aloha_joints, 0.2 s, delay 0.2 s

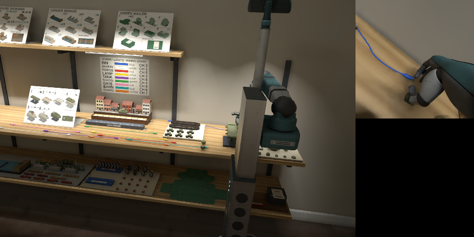R joints -102 70 76 -3 12, -102 664 29, -13 0 -99, -4 100 0, 13, tips 17 26 107, 18 66 108, 6 43 74. Torso joints 787. Base. Camera -282 -1367 822, -13 93 -35, 99 15 4
[-1.778, 1.216, 1.319, -0.050, 0.209, 0.14, 0.017, 0.026, 0.107, 0.018, 0.066, 0.108, 0.006, 0.043, 0.074, 0.787, 0.000, 0.000, 0.000]

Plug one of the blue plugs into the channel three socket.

[-1.796, 1.304, 1.152, 0.037, 0.034, 0.12, 0.017, 0.028, 0.106, 0.018, 0.066, 0.108, 0.006, 0.043, 0.075, 0.787, 0.000, 0.000, 0.000]
